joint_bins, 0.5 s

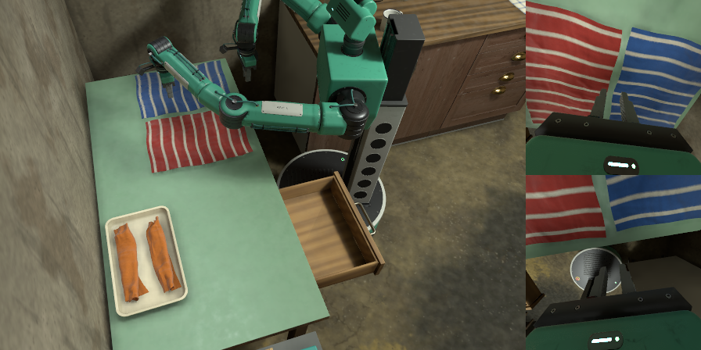R joints 117 35 -104 123 109 -81 66, 438 -108 941, 0 -1 -100, 31 -95 1, 23. L joints 93 1 -78 47 85 -100 63, 744 -7 940, -1 -1 -100, 31 -95 1, 26. Torso joints 499. Base. Camera 406 1299 2139, -2 -60 -80, -100 1 2

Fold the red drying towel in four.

128 128 128 128 128 128 128 53 128 128 128 128 128 128 128 60 128 140 122 126
